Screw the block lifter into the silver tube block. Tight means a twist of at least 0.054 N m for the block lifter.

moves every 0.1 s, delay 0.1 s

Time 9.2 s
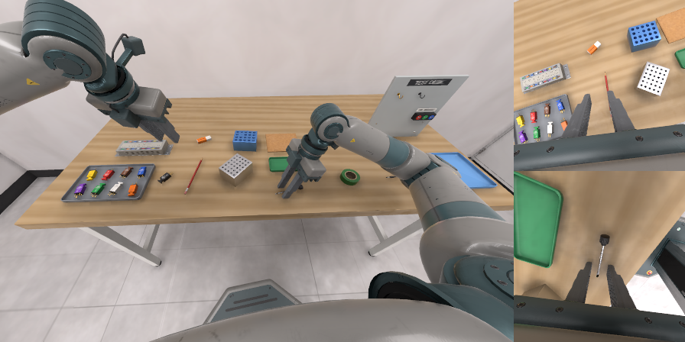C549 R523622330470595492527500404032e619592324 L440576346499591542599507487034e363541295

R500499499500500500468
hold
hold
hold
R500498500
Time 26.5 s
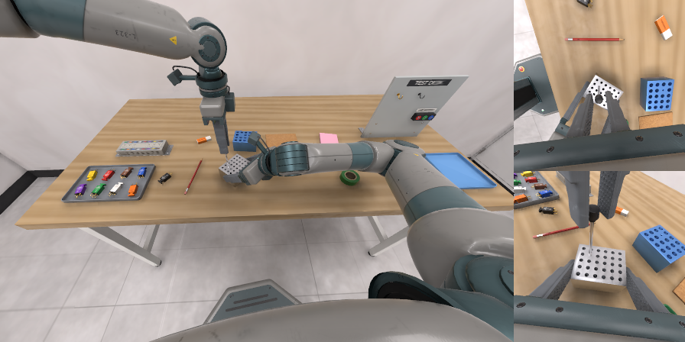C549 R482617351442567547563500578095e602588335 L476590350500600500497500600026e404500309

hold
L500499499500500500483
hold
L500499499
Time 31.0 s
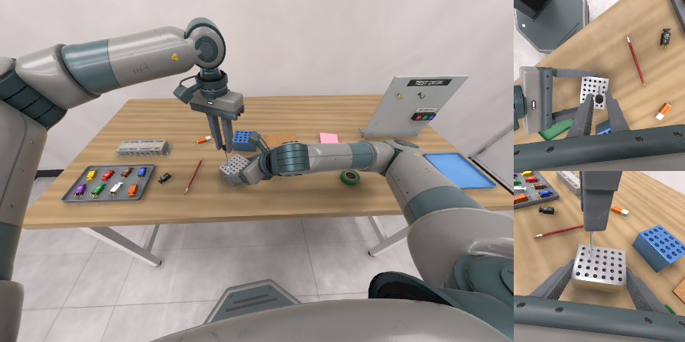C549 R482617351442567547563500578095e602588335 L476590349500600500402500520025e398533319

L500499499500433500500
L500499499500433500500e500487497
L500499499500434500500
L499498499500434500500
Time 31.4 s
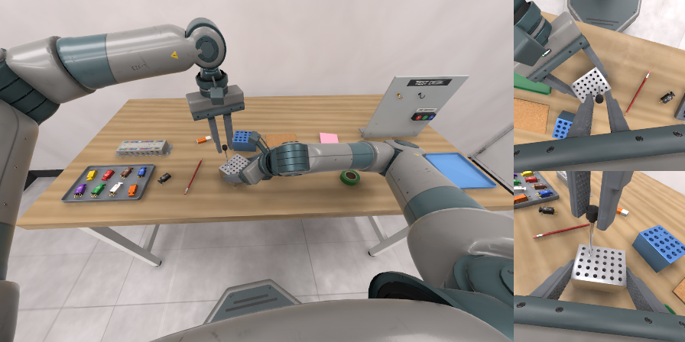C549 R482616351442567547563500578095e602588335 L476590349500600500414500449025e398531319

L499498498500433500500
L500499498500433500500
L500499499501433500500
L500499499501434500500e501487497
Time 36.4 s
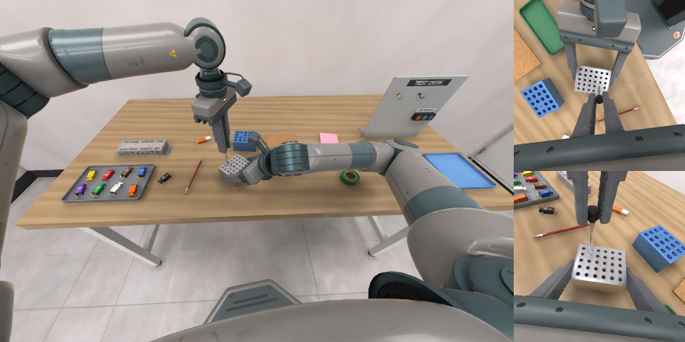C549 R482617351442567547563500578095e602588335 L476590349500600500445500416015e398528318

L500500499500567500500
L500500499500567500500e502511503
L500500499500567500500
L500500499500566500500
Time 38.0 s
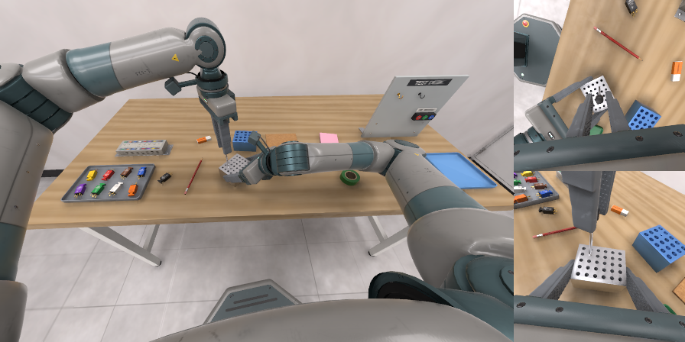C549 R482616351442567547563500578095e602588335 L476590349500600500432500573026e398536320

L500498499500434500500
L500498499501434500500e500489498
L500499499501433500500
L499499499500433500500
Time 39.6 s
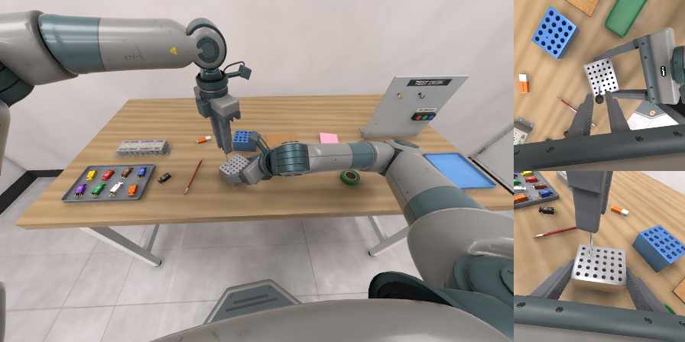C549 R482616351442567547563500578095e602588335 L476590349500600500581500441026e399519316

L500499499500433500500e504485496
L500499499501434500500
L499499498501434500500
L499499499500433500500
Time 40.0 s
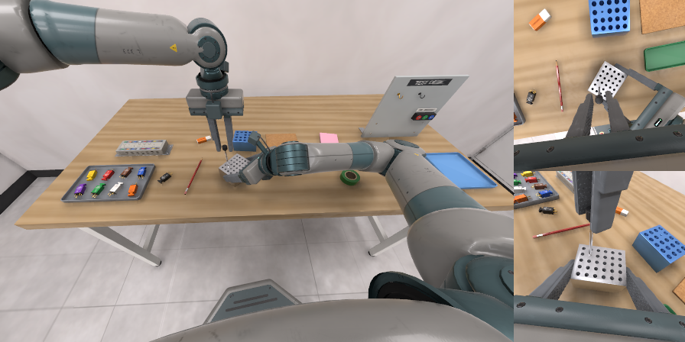C549 R482616351442567547563500578095e602588335 L476590349500600500600500510026e400514314

L499499499500433500500e506482495
L500498499500433500500
L500498499501434500500
L500499499501434500500
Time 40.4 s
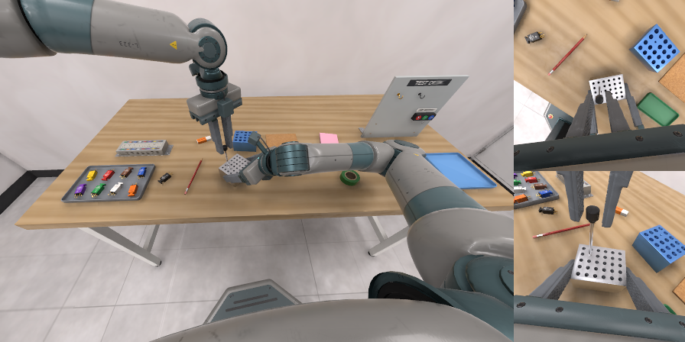C549 R482617351442567547563500578095e602588335 L476590349500600500551500586026e402506312

L500499499500437500500
L499499499500456500500
L499499499500478500500
L499499499
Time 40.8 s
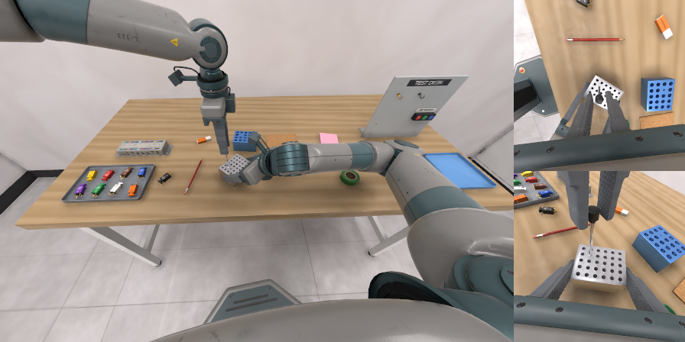C549 R482617351442567547563500578095e602588335 L476590349500600500496500600026e404502310

hold
hold
L500499499500500500483
hold
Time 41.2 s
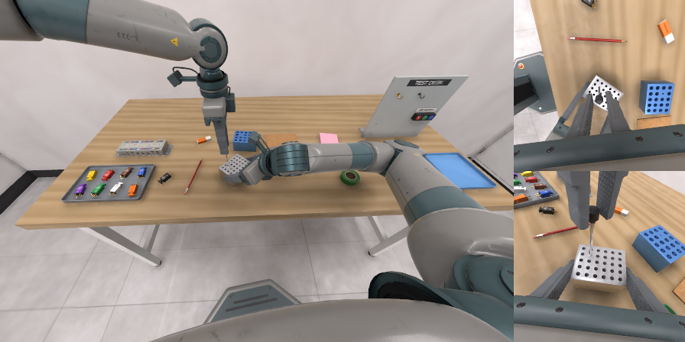C549 R482617351442567547563500578095e602588335 L476590349499600500494500600023e404501310

hold
hold
L500499499500504500500
L500499499500524500500
L500499499500545500500
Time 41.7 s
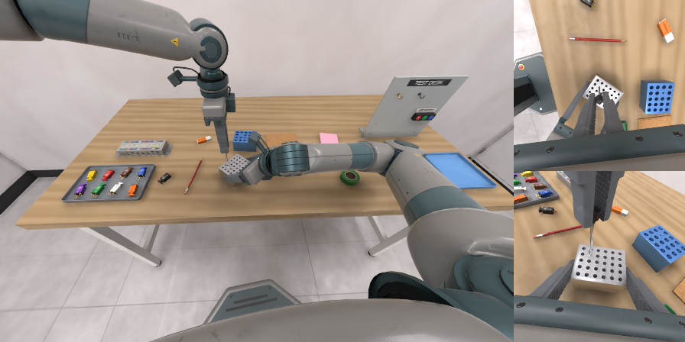C549 R482617351442567547563500577095e602588335 L476590349499600500497500600015e404501310

L500499499500560500500e492520507
L500499499499565499500
L500499498499567499500
L500499498500567499500
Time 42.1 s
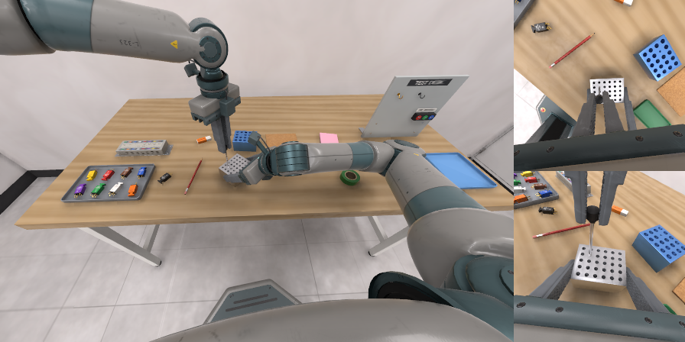C549 R483616351443567547563500577095e602588335 L476590349499600500572501570015e401509313

L500499499500567500500e495518506
L500500499500566500500
L500500499500566500500
L499500499500567500500
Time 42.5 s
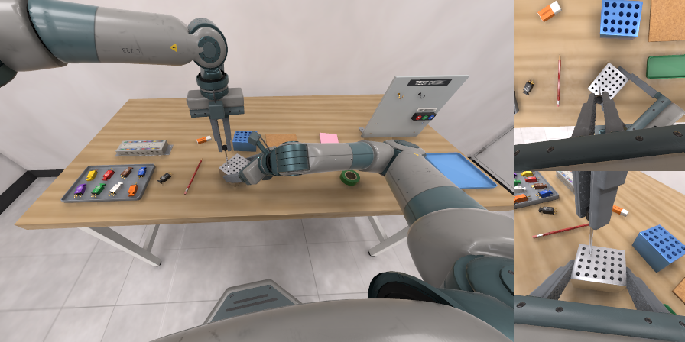C549 R483616351443567547563500578095e602588335 L476590349499600500600501504015e400513314

L499500499499567500500
L499500498499567500500e498517505
L500500498499567500500
L500500499500567500500
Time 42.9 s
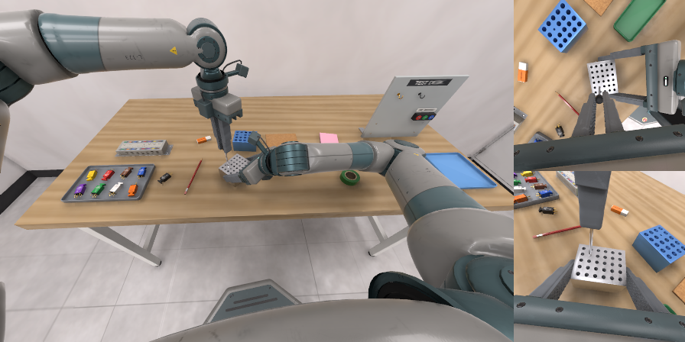C549 R482616351443567547563500578095e602588335 L476590349500600500562501422015e398521316

L500500499500566500500
L500500499500566500500
L500500499499567500500e499513503
L500500499499567500500
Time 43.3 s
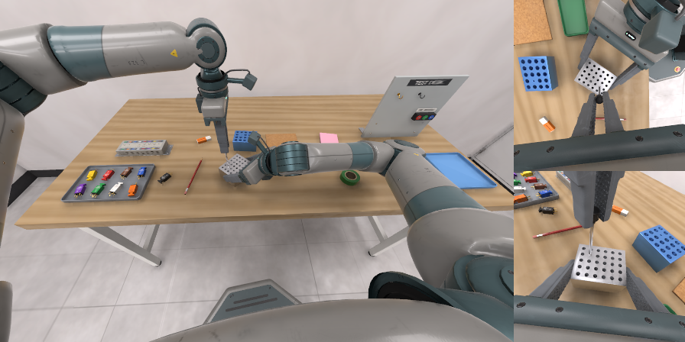C549 R482616351443567547563500577095e602588335 L476590349500600500484500401015e398526318

L500500499499567500500
L499500499500567500500
L500500499500567500500
L500500499500566500500e501511503
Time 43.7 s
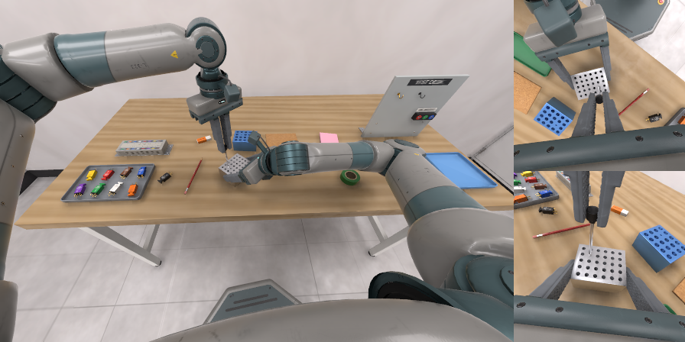C549 R482616351442567547563500577095e602588335 L476590349500600500422500437015e398529318

L500500499500566500500
L500500499500567500500
L500500499499567500500
L500500499499567500500
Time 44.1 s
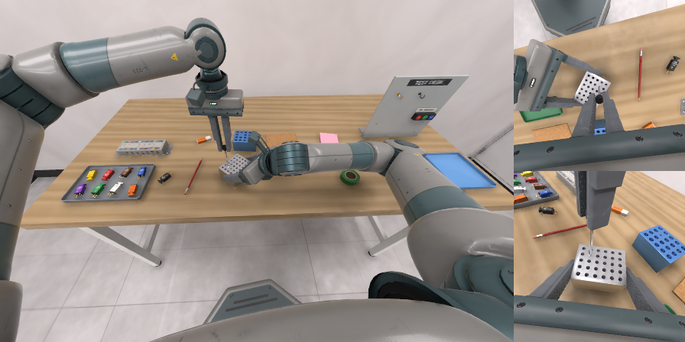C549 R482616351442567547563500577095e602588335 L476590349500600500401500515015e398533319

L500500499500567500500e503510503
L500500499500563500500
L500500499500543500500
L500500499500521500500
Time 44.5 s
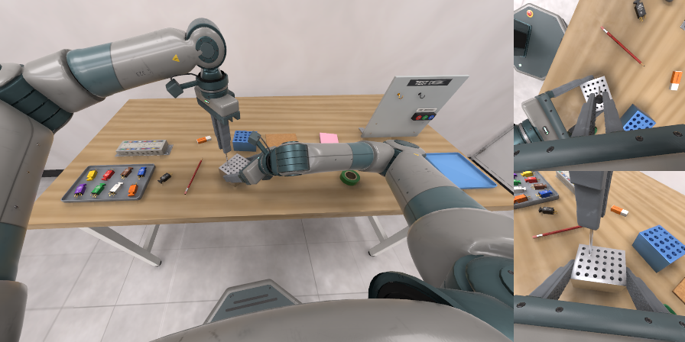C549 R483616351442567547563500577095e602588335 L476590349500600500447500585015e398537320

hold
hold
hold
L500500499500477500511
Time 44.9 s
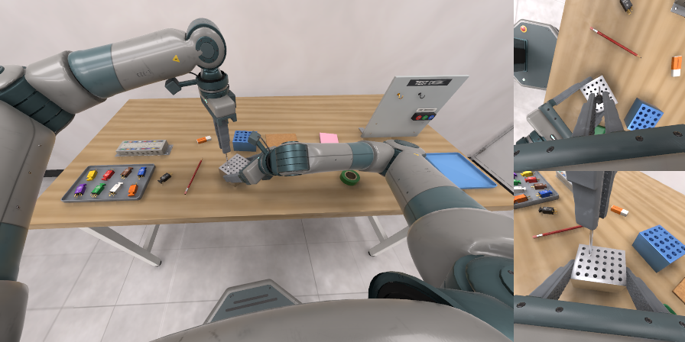C549 R483616351443567547563500577095e602588335 L476590349500600500451500587015e398538320

L500500499500454500500
L499499499501438500500
L499498498501434500500e498488497
L499498498500433500500
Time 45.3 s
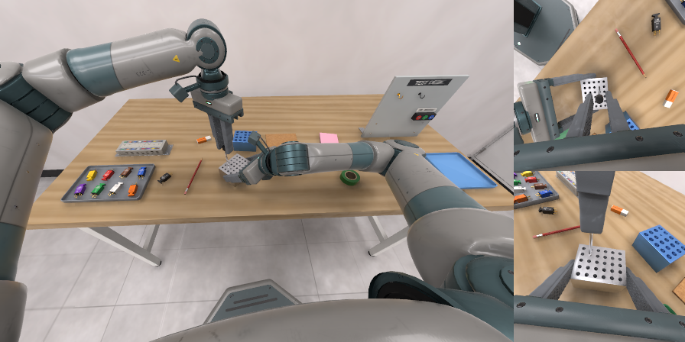C549 R482616351442567547563500578095e602588335 L476590349499600500408499540026e398535320

L500499499500433500500
L500499499500433499500
L500499499501434499500
L499498499501434500500
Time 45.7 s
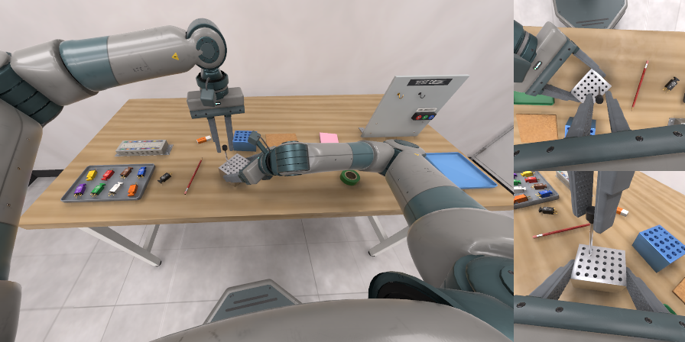C549 R482616351442567547563500577095e602588335 L476590349500600500405500468026e398532319

L500499499500434500500e501488498
L500499499500433500500
L500499499500433499500
L500499498500433499500
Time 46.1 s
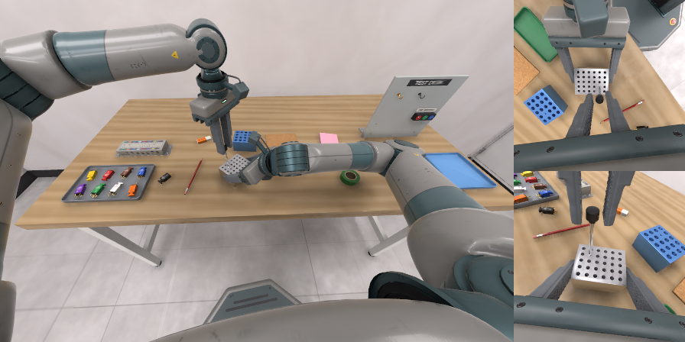C549 R482617351442567547563500578095e602588335 L476590349499600500459500409026e398528318

L499499499500433500500
L499499499500434500500e502487497
L500499499500434500500
L500499499501434500500
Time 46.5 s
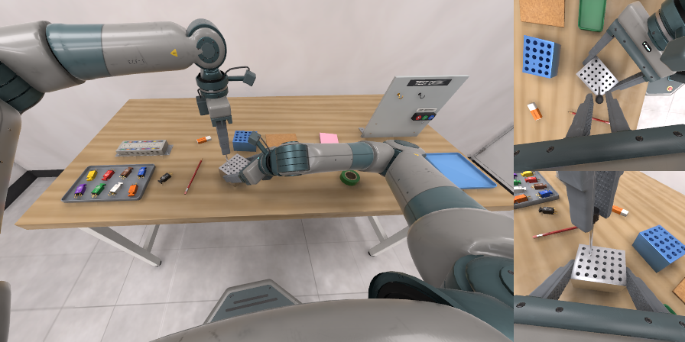C549 R482616351442567547563500578095e602588335 L476591349500600499540500408026e398524317

L500498499501433500500
L500499499500433500500e503484496
L500499499500433500500
L499499499500433500500
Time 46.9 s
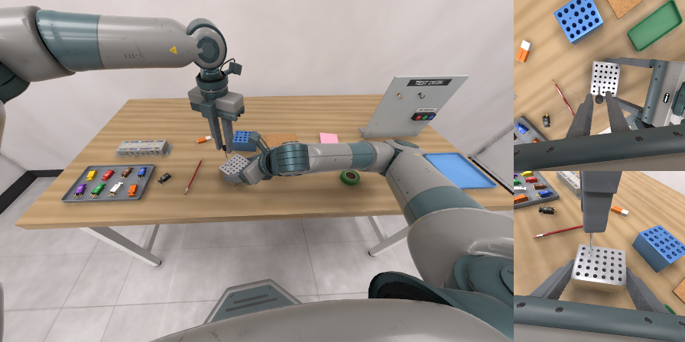C549 R482617351442567547563500578095e602588335 L477590349500600500595500468026e399518316

L499498498500434500500
L499498499501434500500
L500499499500434500500
L500499499500433500500e507481494
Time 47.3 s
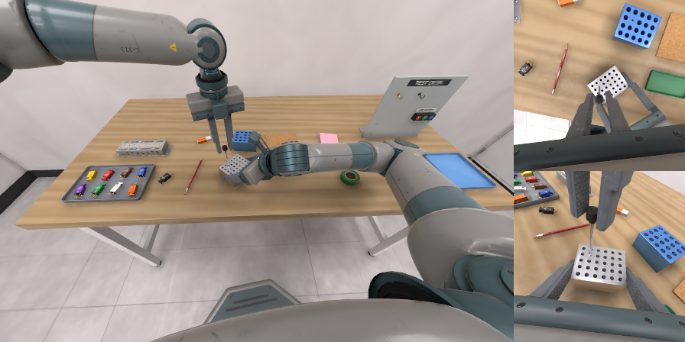C549 R482617351442567547563500578095e602588335 L476590349500600500582500557026e400511313

L500499499500433500500
L499498499500433500500
L499499499500437500500
L499499499500457500500
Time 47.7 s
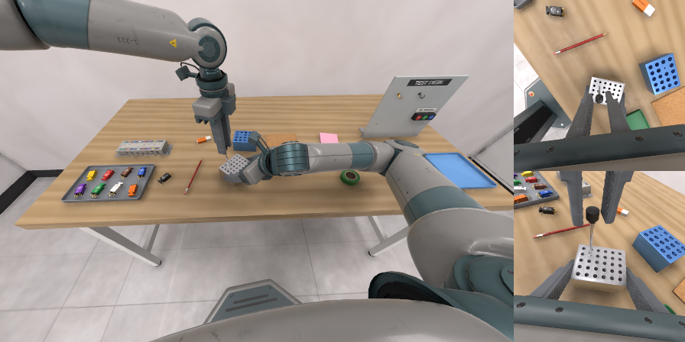C549 R482616351442567547563500578095e602588335 L476590349500600500513500599026e403503311

L500499499500479500500
hold
hold
hold
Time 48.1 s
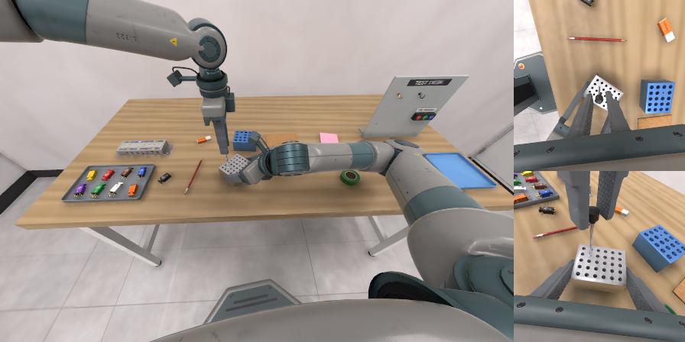C549 R482616351442567547563500578095e602588335 L476590349500600500495500600026e404502310

L500499499500500500483
hold
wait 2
L500499499500504500500
L500499499500523500500
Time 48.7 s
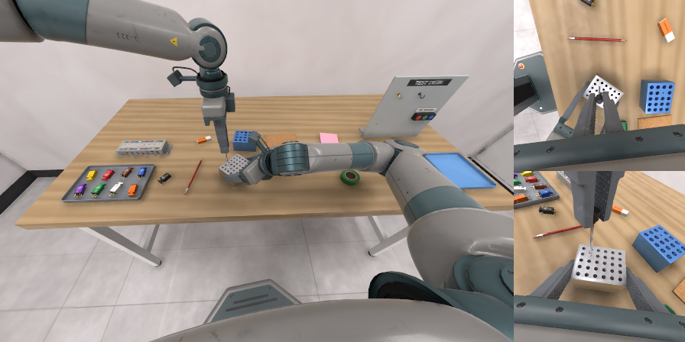C549 R482616351443567547563500577095e602588335 L476590349500600500495500600015e404502310

L500499499500545500500
L500499499500560500500
L500499499500565499500
L500499499500566499500e494520507
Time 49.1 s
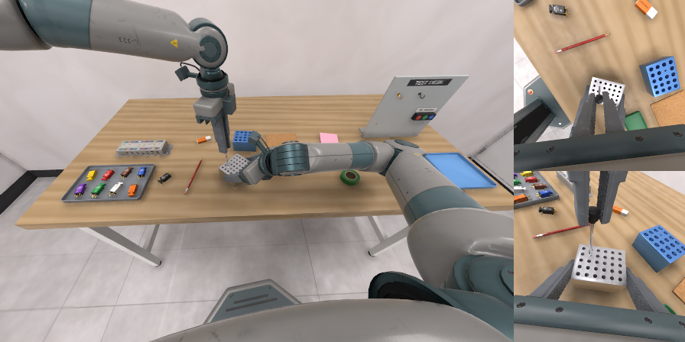C549 R483616351443567547563500577095e602588335 L476590349499600500548500588015e402508312

L500499499500567499500
L500499498500567500500
L500499498500567500500
L499499499500566499500
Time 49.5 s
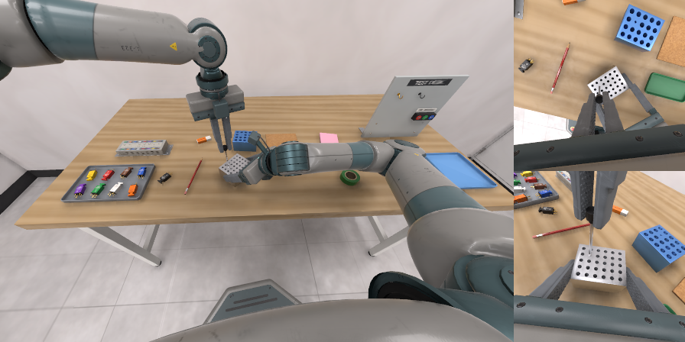C549 R483616351443567547563500577095e602588335 L477590349499600500597501524015e400514314

L499499499500566499500e496518505
L500499499500566499500
L500499499500567500500
L500499499500567500500
